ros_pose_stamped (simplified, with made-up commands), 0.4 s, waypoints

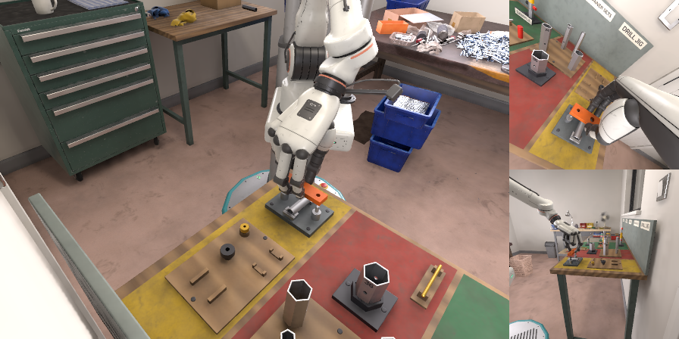R 570 25 92, 1 1 -100, 83 -55 0, 25, tips 22 44 176, 34 90 178, 9 90 178, -15 61 79, -31 60 72. Base. Camera 1096 -1 556, -76 -12 -64, -17 99 2
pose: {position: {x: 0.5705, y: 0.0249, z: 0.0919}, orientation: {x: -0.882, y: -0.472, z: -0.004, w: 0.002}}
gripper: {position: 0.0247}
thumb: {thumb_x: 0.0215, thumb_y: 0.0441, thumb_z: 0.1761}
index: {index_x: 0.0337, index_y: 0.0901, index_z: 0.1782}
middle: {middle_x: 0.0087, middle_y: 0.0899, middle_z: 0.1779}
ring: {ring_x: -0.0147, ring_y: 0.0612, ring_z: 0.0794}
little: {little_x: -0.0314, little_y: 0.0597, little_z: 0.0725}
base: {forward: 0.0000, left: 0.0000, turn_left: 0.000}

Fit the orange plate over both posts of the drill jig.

pose: {position: {x: 0.5681, y: 0.0277, z: 0.0853}, orientation: {x: -0.881, y: -0.472, z: -0.002, w: 0.005}}
gripper: {position: 0.0100}
thumb: {thumb_x: 0.0232, thumb_y: 0.0618, thumb_z: 0.1707}
index: {index_x: 0.0323, index_y: 0.0812, index_z: 0.1760}
middle: {middle_x: 0.0082, middle_y: 0.0802, middle_z: 0.1740}
ring: {ring_x: -0.0150, ring_y: 0.0617, ring_z: 0.0790}
little: {little_x: -0.0308, little_y: 0.0596, little_z: 0.0725}
base: {forward: 0.0000, left: 0.0001, turn_left: 0.000}
